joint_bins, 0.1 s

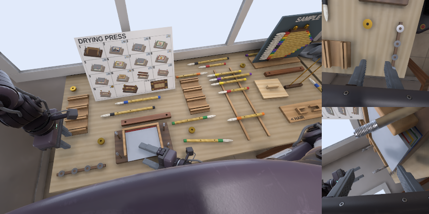R joints 26 53 -112 121 45 -2 -47, 275 16 872, 57 78 -25, -39 0 -92, 82. L joints 116 64 -131 127 -70 -1 -122, 361 270 932, -1 0 -100, -100 0 1, 35. Torso joints 761. Base. Head -12 59. Camera 120 -13 1457, 50 -10 -86, -20 -98 0

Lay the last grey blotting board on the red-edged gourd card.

129 129 129 128 126 128 130 190 128 128 128 128 128 128 128 80 128 128 128 128 128 128
